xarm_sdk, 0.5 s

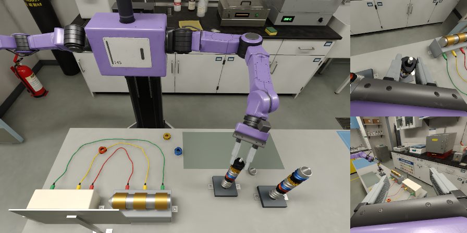R 435 -500 1259, 65 76 -7, 76 -64 9, 94. L 613 424 1022, 70 -32 -63, -42 -91 0, 33. Base. Camera 877 216 1562, -64 0 -76, -2 100 1
right.set_servo_cartesian([434.7, -500.1, 1259.2, 126.7, -83.3, 102.7])
right.set_gripper_position(850)
left.set_servo_cartesian([613.0, 424.4, 1022.1, -179.8, -50.6, -24.8])
left.set_gripper_position(303)
base.move(0.0, 0.0, 0.0)

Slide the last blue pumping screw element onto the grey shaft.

left.set_servo_cartesian([608.5, 426.7, 1014.9, -179.8, -50.6, -24.8])
left.set_gripper_position(484)
base.move(-0.2, 0.0, 0.0)
